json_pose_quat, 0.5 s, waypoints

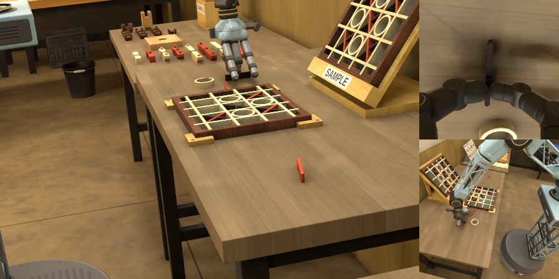R 760 139 21, -1 -9 -100, -5 -99 9, 0, tips 0 -13 158, 30 124 158, 0 10 160, -30 120 161. Camera 141 -1736 508, 25 91 -34, 95 -30 -9
{"arm": {"position": [0.760, 0.139, 0.021], "rotation": [0.044, 0.999, -0.025, -0.002], "gripper": 0.000, "thumb": [0.000, -0.013, 0.158], "index": [0.030, 0.124, 0.158], "middle": [0.000, 0.010, 0.160], "ring": [-0.030, 0.120, 0.161]}}

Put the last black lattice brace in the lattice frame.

{"arm": {"position": [0.741, 0.111, 0.065], "rotation": [0.043, 0.996, -0.071, -0.006], "thumb": [0.000, -0.011, 0.157], "index": [0.030, 0.113, 0.166], "middle": [0.000, 0.006, 0.158], "ring": [-0.030, 0.111, 0.168]}}
